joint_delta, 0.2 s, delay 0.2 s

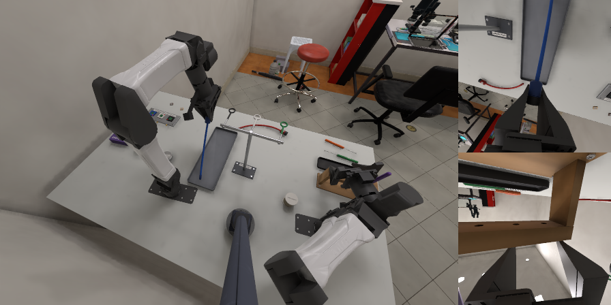R joints -45 -81 172 16 33 -29, 274 -328 913, 96 23 -16, -26 93 -25, 75. L joints 13 2 85 83 80 6, 311 205 996, 12 -21 -97, 16 97 -19, 21. Camera -92 17 1432, 52 13 -84, 25 -97 0

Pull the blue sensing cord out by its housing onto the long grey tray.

L517663445493537535490
